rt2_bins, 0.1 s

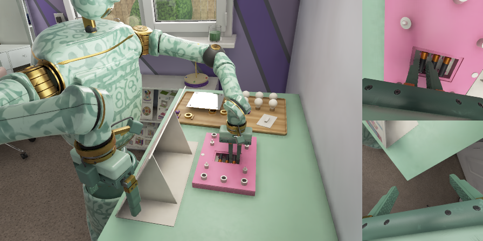R 509 -369 282, 0 1 -100, 100 3 0, 110. L 566 136 38, 1 -2 -100, -94 -33 0, 16. Base. Camera 854 -590 700, -49 68 -54, 84 55 -7

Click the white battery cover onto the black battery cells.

0 128 128 128 128 128 128 0 128 135 140 128 127 126 219 128 128 128
